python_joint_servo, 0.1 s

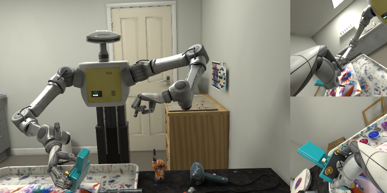R joints 50 34 -58 87 30 -35 127, 784 -5 992, 19 89 -40, 88 -34 -34, 86, tips 10 1 134, 25 104 137, 7 102 136, -11 103 132. L joints 92 81 -119 101 14 55 58, 564 221 1150, 0 -57 -82, 0 82 -57, 0, tips 23 -48 86, 19 -52 135, 7 -47 80, -11 -43 71. Torso joints 797. Base. Camera 1649 283 1437, -98 -2 -18, -1 100 -4
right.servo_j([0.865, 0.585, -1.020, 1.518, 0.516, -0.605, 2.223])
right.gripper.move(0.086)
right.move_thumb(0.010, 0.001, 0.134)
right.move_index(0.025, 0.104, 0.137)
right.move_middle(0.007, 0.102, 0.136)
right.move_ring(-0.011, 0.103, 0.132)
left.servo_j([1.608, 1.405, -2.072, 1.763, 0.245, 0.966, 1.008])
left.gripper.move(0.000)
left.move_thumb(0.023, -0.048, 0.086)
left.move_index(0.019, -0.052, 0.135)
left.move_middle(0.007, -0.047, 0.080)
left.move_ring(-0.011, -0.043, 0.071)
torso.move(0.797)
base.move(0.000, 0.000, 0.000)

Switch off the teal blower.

right.servo_j([0.869, 0.584, -1.031, 1.535, 0.468, -0.628, 2.211])
right.gripper.move(0.071)
right.move_thumb(0.007, 0.058, 0.124)
right.move_index(0.025, 0.082, 0.139)
right.move_middle(0.006, 0.083, 0.134)
right.move_ring(-0.010, 0.093, 0.133)
left.servo_j([1.609, 1.406, -2.072, 1.764, 0.245, 0.966, 1.008])
left.move_index(0.019, -0.052, 0.134)
left.move_middle(0.007, -0.047, 0.081)
left.move_ring(-0.011, -0.043, 0.072)
